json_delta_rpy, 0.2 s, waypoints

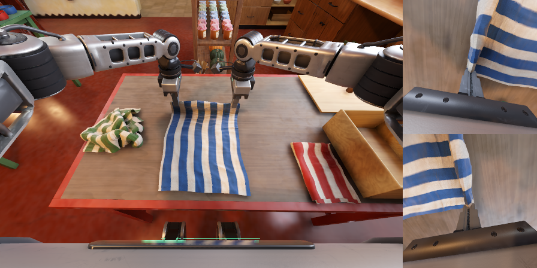R 540 -127 859, 1 0 -100, 100 -3 1, 2. L 552 97 858, 0 0 -100, -100 2 0, 2. Base. Head 0 54. Camera 113 0 1255, 58 0 -81, 0 -100 0

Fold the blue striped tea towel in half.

{"right": {"position": {"x": -18.9, "y": 0.0, "z": 21.0}, "rotation": {"roll": 0.0, "pitch": 0.4, "yaw": -0.1}, "grip": 0.03}, "left": {"position": {"x": -18.9, "y": 0.0, "z": 21.0}, "rotation": {"roll": 0.0, "pitch": 0.3, "yaw": 0.0}, "grip": 0.03}, "head": {"pan": 0.0, "tilt": -0.1}}
